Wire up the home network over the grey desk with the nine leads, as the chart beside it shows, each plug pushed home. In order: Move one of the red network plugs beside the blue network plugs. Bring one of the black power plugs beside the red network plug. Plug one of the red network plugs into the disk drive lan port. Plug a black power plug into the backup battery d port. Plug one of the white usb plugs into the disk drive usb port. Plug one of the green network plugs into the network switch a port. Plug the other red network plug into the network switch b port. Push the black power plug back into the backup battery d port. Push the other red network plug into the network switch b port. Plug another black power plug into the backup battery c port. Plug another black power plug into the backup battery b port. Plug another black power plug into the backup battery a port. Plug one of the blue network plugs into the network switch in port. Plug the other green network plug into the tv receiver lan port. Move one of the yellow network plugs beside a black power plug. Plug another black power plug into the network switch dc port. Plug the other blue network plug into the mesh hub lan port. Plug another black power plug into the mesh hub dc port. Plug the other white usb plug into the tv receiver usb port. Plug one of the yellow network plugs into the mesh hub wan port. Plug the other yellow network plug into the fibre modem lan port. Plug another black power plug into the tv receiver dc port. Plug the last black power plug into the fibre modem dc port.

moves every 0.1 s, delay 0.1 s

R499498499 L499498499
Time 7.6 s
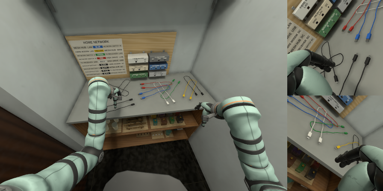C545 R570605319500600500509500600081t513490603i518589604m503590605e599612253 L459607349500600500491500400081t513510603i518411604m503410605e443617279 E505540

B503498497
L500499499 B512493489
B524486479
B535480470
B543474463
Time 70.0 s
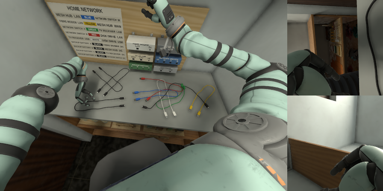C556 R500525358428504570471407476016t513520605i513559606m505536563e607556310 L429623319558575469547500589016t512481605i513441605m506464563e426562285 E478550

hold
hold
R500498499
R501498500501501501500
R501496502504503502500
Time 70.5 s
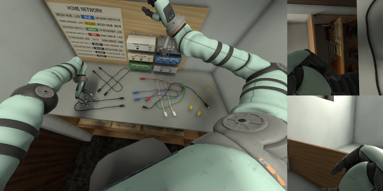C556 R500524358429503570472407475016t513520605i513559606m505536563e607556310 L429623319558575469547500589016t512481605i513441605m506464563e426562285 E478550

R502494504506504502500e496503503
R504493506508505503500e496501503
R506492507511506504500e495504504
R506491506513506505500e494506505
R506490505516506505500e492507506
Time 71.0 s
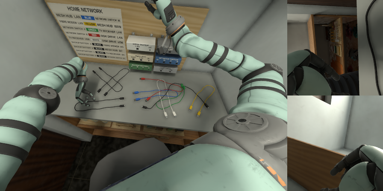C556 R503521362436487575474411463016t513520605i513559606m505536563e605558311 L429623319558575469547500589016t512481605i513441605m506464563e427563285 E478550

R505491502519506505500e491507507
R504493498521505505500e490507507
R502495494523504505500e489508508
R499500488525501503500e488508508
R495506483527499501500e488507508
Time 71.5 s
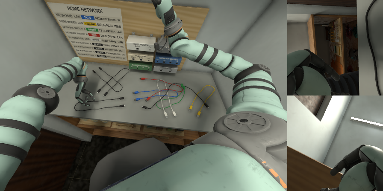C556 R506517361445453569478429433016t513520605i513559606m505536563e601561314 L429623319558575469547500588016t512481605i513441605m506464563e427563285 E478550

R491513479528496499500
R488522475529493495500
R485532472529490491500
R484541472528487488500
R484550473526485484500
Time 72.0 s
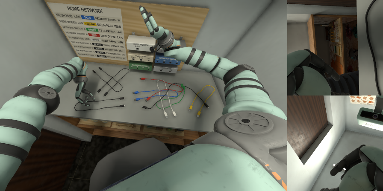C556 R500530348434430528485475404016t513520605i513559606m505536563e595565317 L429623319558575469547500588016t512481605i513441605m506464563e427563285 E478550

R486558475525484480500e484506509
R490564478523483476500e483506508
R495568482520483473500e483504508
R500569487518483470500e483503508
R506568492516485468500e483503508
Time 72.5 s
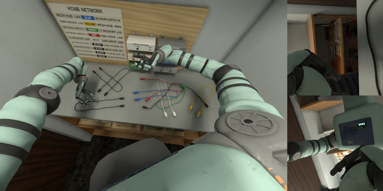C556 R494567335410463478516517403016t513520605i513559606m505536563e588568321 L429623319558575469547500588016t512481605i513441605m506464563e427563285 E478550

R511564496514487467500e484502507
R516558500512488468500e484501507
R519552503510490468500e485501506
R520544505509493469500e486501505
R521537506508494472500e487501505
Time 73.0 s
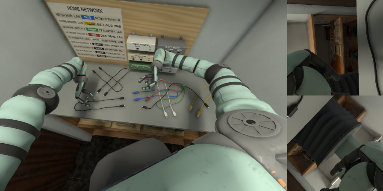C556 R503602334414525456549517414016t513520605i513559606m505536563e581569324 L429623319558575469546500589016t512481605i513441605m506464563e427563285 E478550

R520531506507495474500e487500505
R518524506506497477500e489500504
R515518505505498482500e491500503
R512513504504499486500e493500502
R509508503503500489500e494500502
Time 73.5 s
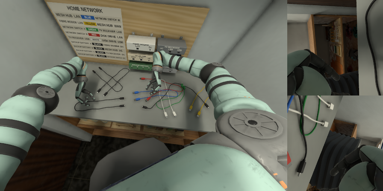C556 R514619338435562455559503419016t513520605i513559606m505536563e576570326 L429623319558575469547500589016t512481605i513441605m506464563e427562285 E478550

R505503501503500493500e495500502
R501500499
hold
hold
R499504498500497500500
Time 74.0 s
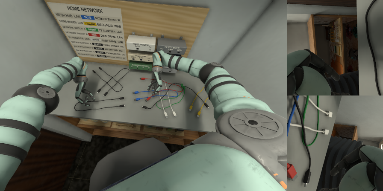C556 R516621339441568457559500419016t513520605i513559606m505536563e575570326 L429623319558575469547500589016t512481605i513441605m506464563e427563285 E478550

R498511498500495500500
R497517497500493500500
R496520497500492500500
R497517498500493500500
R498511498501495500500
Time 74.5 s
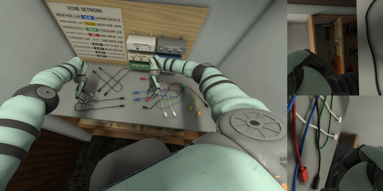C556 R515630339446568450568500426016t513520605i513559606m505536563e568572327 L429623319558575469547500589016t512481605i513441605m506464563e427563285 E478550

R499504498
hold
hold
R499498498
R499499498
R499505498500501499500
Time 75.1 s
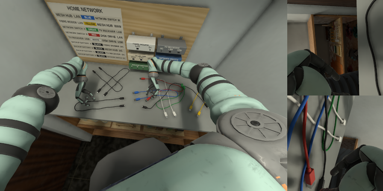C556 R515632339448568449570500429016t513520605i513559606m505536563e566572327 L429623319558575469547500589016t512481605i513441605m506464563e427563285 E478550

R500511497
R500514497500501500500
R500514498500502500500
R500512498
R500508498
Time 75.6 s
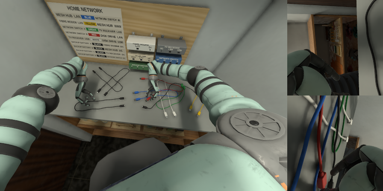C556 R515639338447568450568499427016t513520605i513559606m505536563e563576326 L429623319558575469547500589016t512481605i513441605m506464563e427563285 E478550

R500503498
hold
Ri500500499
Rt503500500
hold
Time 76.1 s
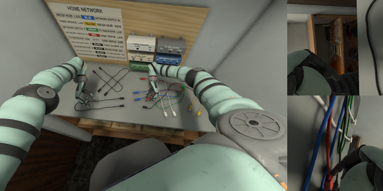C556 R515641338447568450568500427016t511520604i513559606m505536563e562577326 L429623319558575469547500589016t512481605i513441605m506464563e427563285 E478550

hold
R499500498t503502500i500499500
R499500498500499500500t502504500i500497500
hold
Rt502504500i500496500
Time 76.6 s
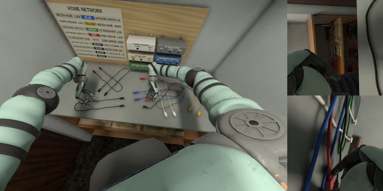C556 R515641339447568450568500427015t511520604i513559605m505536563e562577326 L429623319558575469547500589016t512481605i513441605m506464563e427563285 E478550

Rt502504500i500496500
Rt502504500i500496500
Rt502505500i500495500
R500498497i501495500
R500490497t503505500i501494500
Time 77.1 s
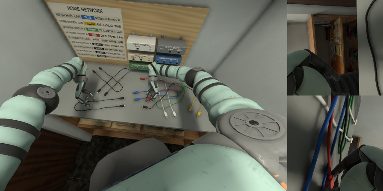C556 R515641338447568450568500427011t510522604i512556605m505536563e562577326 L429623319558575469547500589016t512481605i513441605m506464563e427563285 E478550

R500481498501501500500t503505500i501495500
R502475501501508500500t501504500i500495500
R504474503500515500500t500504500i500495500
R506479505499521500500t500504500i501495500e528506490
R507485507499525501500t500504500i501494499
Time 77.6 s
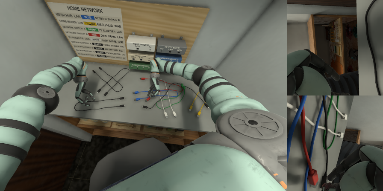C556 R516632339441569457559500420000t513529604i513548606m505536563e571574326 L429623319558575469547500589016t512481605i513441605m506464563e427563285 E478550

R508487508500527501500t500505500
R507487507500527500500t500505500
R507488507499527500500t500503500i500499500
R506488507499527501500t500504498i500496499m500500499
R506489507500527501500t501505498i501494498m500500497
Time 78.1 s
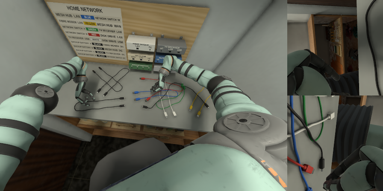C556 R519625345428569491513500401000t513534605i514544606m505536563e588580316 L429623319558575469547500589016t512481605i513441605m506464563e426562285 E478550

R507491508500527500500
R508493508500527500500m500500497e518514476
R508495508500527501500m500500498
R509496509500527501500t500505499m500500498
R509497510500527500500
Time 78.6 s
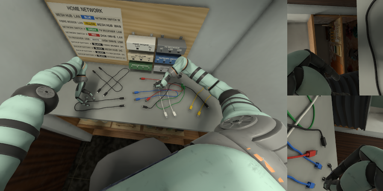C556 R523621352433569528461500408000t513534604i514542605m505537559e601587303 L429623319558575469547500589016t512481605i513441605m506464563e426562285 E478550

R508497510500527500500
R508497510501527501500t501504498
R507497510501527500500i501496499
R507498510500527500500e502512483
R507498510500527500500e499513484
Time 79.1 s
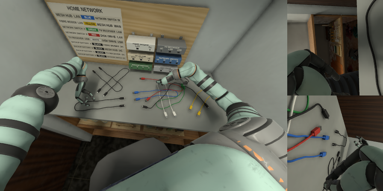C556 R529620360457568558420501440000t513534604i514543605m505537558e607592290 L429623319558575469547500589016t512481605i513441605m506464563e426562285 E478550

R506498510500527500500
R505498511501527500500t500504499
R505499512501526500500
R505501514500525500500
R505504516500522500500i500497499
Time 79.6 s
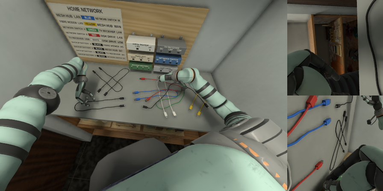C556 R534620367491568572401500487000t513533604i515542605m505537558e605599284 L429623319558575469547500588016t512481605i513441605m506464563e427563285 E478550

R504509517501514500500
R502513517
R501512515500502499500
R500509511t501503499
R500505505500500500500
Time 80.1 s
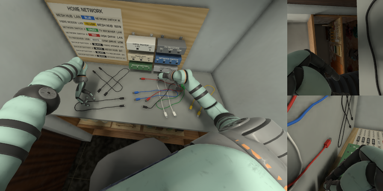C556 R537626377507568573400500510000t512533604i514542605m505537558e598605285 L429623319558575469547500589016t512481605i513441605m506464563e427563285 E478550

Rt500503498
Ri501498499
R499498499
R499497499
R499489496
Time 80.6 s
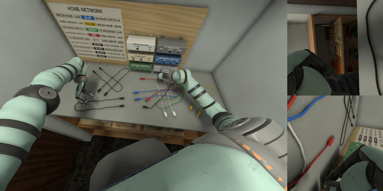C556 R537628379507568573400500510000t512532604i515541605m505537558e597605286 L429623319558575469547500589016t512481605i513441605m506464563e427563285 E478550

R499479491
R498467484
R497459478e515486502
R497457474
R497460474
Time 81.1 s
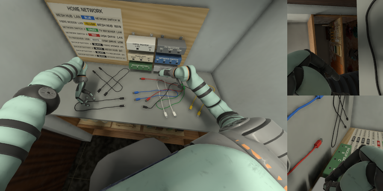C556 R536615373507568573400500510000t512532604i515540605m505537558e601601286 L429623319558575469546500589016t512481605i513441605m506464563e427563285 E478550

R497470480t500504499
R498480487
R499489493
Ri500501500
hold
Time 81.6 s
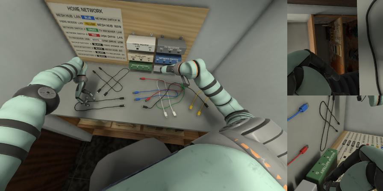C556 R535601364507568573400500510000t512532604i515540605m505537558e606596287 L429623319558575469547500589016t512481605i513441605m506464563e427563285 E478550

hold
R498499497500495500500t500502499i500503500
R498501495500489500500t500495500i499510502m500500502
R497503494499483500500t500487500i499519502m500500504
R496504492499478499500t500486500i498521501m500500504
R496505491499475499500t500490500i498514499
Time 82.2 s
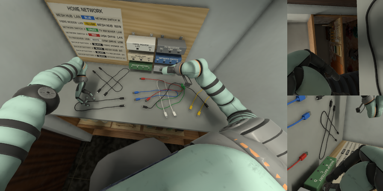C556 R534602362496569573400500494003t512527604i515548607m505536560e608594286 L429623319558575469547500589016t512481605i513441605m506464563e427563285 E478550

R495506491499474500500t500496500i498506499
R494506490498474500500i499501499
R493506490498473500500
R492506490499473499500t500501500
R492507490499473499500i500499500
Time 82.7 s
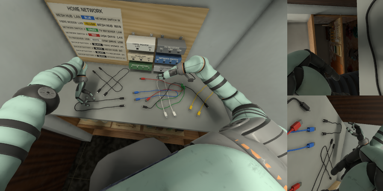C556 R530606357462570560415500447018t512518604i513561605m505536562e610588290 L429623319558575469547500589016t512481605i513441605m506464563e427563285 E478550

R492507490499473499500
R492506490500474499500
R492506490500474499500i500499500
R492506490499473499500
R492506490499473499500
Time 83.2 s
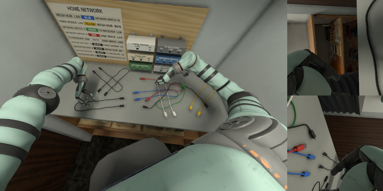C556 R525611351439572533453500412017t512519604i513560605m505536562e605583301 L429623319558575469547500589016t512481605i513441605m506464563e427563285 E478550

R491507490500474498500
R491507490500474498500
R491507491500473498500
R491507491501473498500
R490507491501473499500
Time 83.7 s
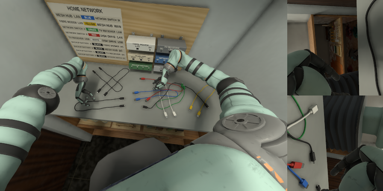C556 R520616345432573498503500400017t512519604i513559605m505536562e593577314 L429623319558575469547500589016t512481605i513441605m506464563e427563285 E478550

R491508492501474499500
R492508493501474498500
R493509494501473498500
R494510495501474499500
R494513496501477499500
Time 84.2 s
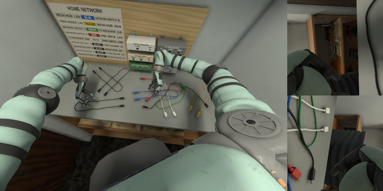C556 R517622341443575465552500415017t512519604i513559605m505536562e577570325 L429623319558575469547500589016t512481605i513441605m506464563e427563285 E478550

R495517496501480499500
R497518496501488499500
R499516497
R500509498
R500502499
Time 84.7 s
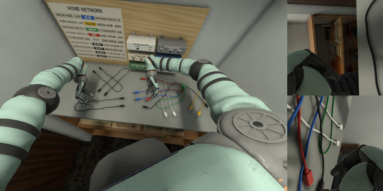C556 R515631339456575451574499433017t512519604i513559605m505536562e564569329 L429623319558575469547500589016t512481605i513441605m506464563e427563285 E478550

hold
hold
R500503494501502500500
R501508491501504500500
R502508491500505500500
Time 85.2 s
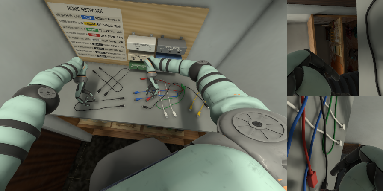C556 R515633339456576452573500432017t512519604i513559605m505536562e565571328 L429623319558575469547500589016t512481605i513441605m506464563e427563285 E478550

R502507492500504500500e506513494
R501507495e502511495
R500506497500501500500e497506499
R499504498
R499502499
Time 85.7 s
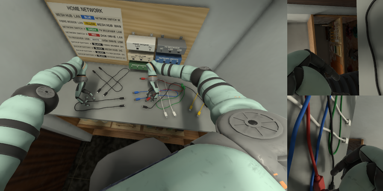C556 R516638336453576455569500428017t512519604i513559605m505536562e568576326 L429623319558575469547500589016t512481605i513441605m506464563e426562285 E478550

R499501499
R499500500t501501501
R498500500
R498501500
R498502501
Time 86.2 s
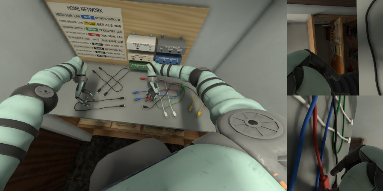C556 R515640336453576455569500428016t513519605i513559605m505536562e566576326 L429623319558575469547500589016t512481605i513441605m506464563e426562285 E478550

R498501501
R498500500t501499500
R498500500t501497500
Rt502496500
hold
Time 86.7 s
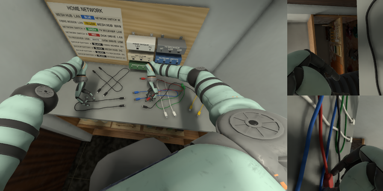C556 R514640338453576455569500428013t511523604i513559605m505536562e564576326 L429623319558575469547500589016t512481605i513441605m506464563e426562285 E478550

Rt503495500
Rt503495501
hold
Rt504495501
Rt503499501i500497500
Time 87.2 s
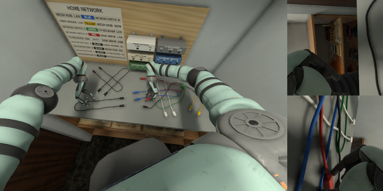C556 R514641338453576455569500428015t511521604i513559605m505536562e564576326 L429623319558575469547500589016t512481605i513441605m506464563e426562285 E478550

R498500499t502503501i500495500
Ri500495500
Rt501504500i500494500
R499501497t501505500i500494500
Rt502505500i501494500
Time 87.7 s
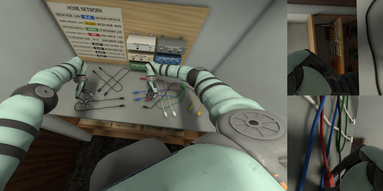C556 R514641338453576455569500428009t511523605i513553606m505536562e564576326 L429623319558575469547500589016t512481605i513441605m506464563e426562285 E478550

Rt502506500i501493500
Rt502507500i501492500
Rt502506499i501494499
Rt503509498i502491497
Rt503513496i502486495m500500498
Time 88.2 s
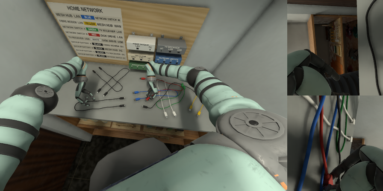C556 R514640338453576455569500428005t510526605i513550607m505536562e564576327 L429623319558575469547500589016t512481605i513441605m506464563e426562285 E478550

Rt503516495i503483494m500500497
hold
Rm500500497
hold
R499499498500500501500m500500497
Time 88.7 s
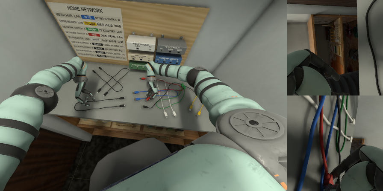C556 R514640338453576455569500428003t510527605i513549606m505537558e564576327 L429623319558575469547500589016t512481605i513441605m506464563e426562285 E478550

R500491498
R500482499500501500500
R502476501500507500500t503512497i502488496m500500498
R505475503500515500500t503513497i502486496m500500498
R507479505499521500500t503514496i502485495m500500498
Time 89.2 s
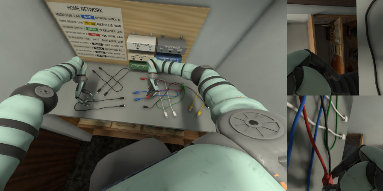C556 R515633339449576459563501422003t511527605i514549607m505537555e568574326 L429623319558575469547500589016t512481605i513441605m506464563e427562285 E478550

R508484507499525500500t503515495i502484494m500501498
R507487508500527500500
R507488508500528500500
R507487508499527501500e525513481
R507487507499527501500
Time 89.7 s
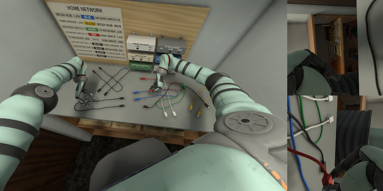C556 R518625344436576488518500402004t511527605i514548607m505538553e584577319 L429623319558575469547500589016t512481605i513441605m506464563e426562285 E478550

R507490508500527500500
R507492508500527500500
R508493509500527500500
R509495509500527501500
R509496509500527501500e513515477
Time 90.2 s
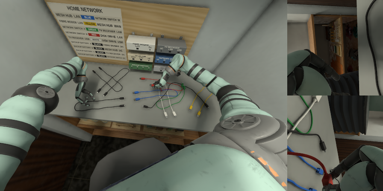C556 R523621351438576522467500406004t511527605i514548607m505538553e597583308 L429623319558575469547500589016t512481605i513441605m506464563e426563285 E478550

R509497510500527500500
R509497510500527500500t503514496i502486495
R508497510500527500500t503515496i502485495
R507498510500527500500t503514496i502487495
R507498511500527500500t503515496i501485495
